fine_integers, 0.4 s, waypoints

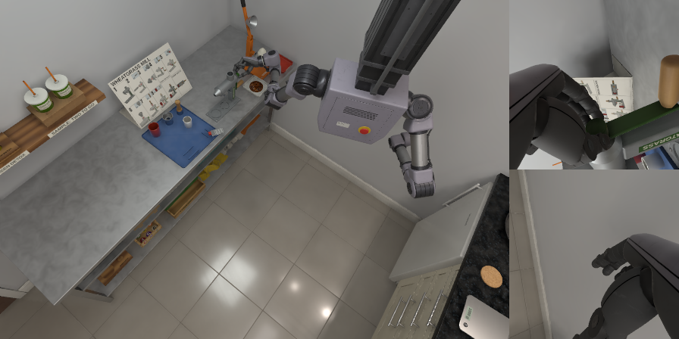R 206 -388 57, -14 -36 -92, 94 26 -24, 96, tips 15 -12 123, 26 105 124, 5 106 125, -16 106 122, -40 102 103. L 363 602 172, -81 43 -40, -47 -88 -2, 15, tips 17 -34 123, 22 -65 125, 5 -64 124, -12 -43 56, -28 -41 51. Base. Camera -894 254 1475, 46 6 -88, 26 -96 7
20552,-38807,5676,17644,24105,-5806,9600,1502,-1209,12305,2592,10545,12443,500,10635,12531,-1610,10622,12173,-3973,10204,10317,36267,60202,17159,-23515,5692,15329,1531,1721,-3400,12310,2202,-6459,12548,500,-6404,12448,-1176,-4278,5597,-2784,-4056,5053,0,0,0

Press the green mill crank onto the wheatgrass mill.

20132,-38597,5544,17655,24139,-5822,9600,1499,-1201,12307,2591,10539,12445,500,10631,12533,-1610,10615,12175,-3972,10200,10320,35078,60719,16996,-23443,5539,15548,83,2163,-7695,9748,1995,-3967,11516,500,-4048,11341,-1168,-4285,5599,-2762,-4063,5047,-11,7,7
